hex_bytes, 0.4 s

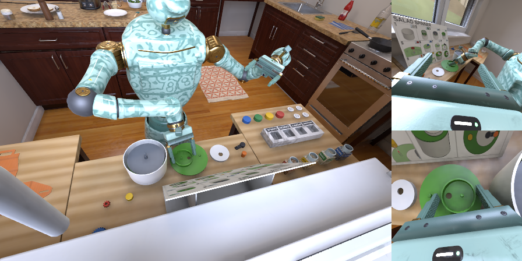R 1 626 407, 27 81 -51, -89 1 -46, 87. L 299 375 665, -68 7 -73, -73 -14 67, 110. Camera 1459, 6 75 66, 100 -8 0

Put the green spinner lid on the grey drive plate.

7FB7F681280080080034C800800800800800800000
